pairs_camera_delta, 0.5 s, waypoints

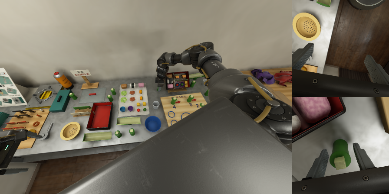R 123 -84 887, 0 57 82, -11 82 -56, 54. L -474 228 400, 0 57 82, 15 81 -57, 110. Base. Camera 711, 0 -57 -82

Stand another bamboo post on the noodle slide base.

R: position x=+0 y=+0 z=+1 rotation rx=+0.0 ry=-0.4 rz=-0.6 grip=-30 | L: position x=-1 y=+0 z=+1 rotation rx=+0.0 ry=+0.0 rz=+0.2
